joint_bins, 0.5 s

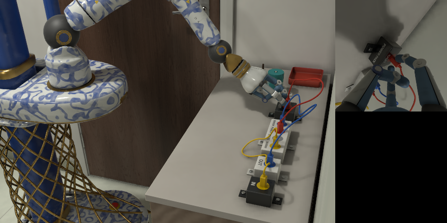R joints -37 59 -31 95 -2 -16 33, 736 116 55, 79 -3 -62, 62 3 79, 29, tips 0 28 102, 17 10 147, -17 10 146. Torso joints 534. Base. Camera 796 -1103 712, -30 82 -49, 95 31 -6

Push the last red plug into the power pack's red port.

141 94 151 143 107 165 123 51 128 128 128 128 128 128 128 128 128 128 128 128 128
